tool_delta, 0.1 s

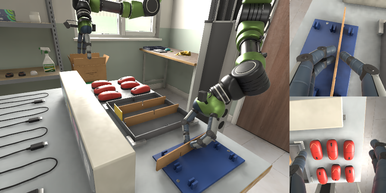R -278 130 755, -9 99 -6, -54 0 84, 126, tips 0 -75 146, 12 74 147, -12 74 147. L 147 292 349, -44 76 -48, -65 10 75, 7, tips 0 12 146, 12 -12 146, -12 -12 147. Camera 333, 2 41 91, 100 -4 0

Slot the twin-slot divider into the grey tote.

R500500500 L495501505500500500493t500495500i500504500m500505500
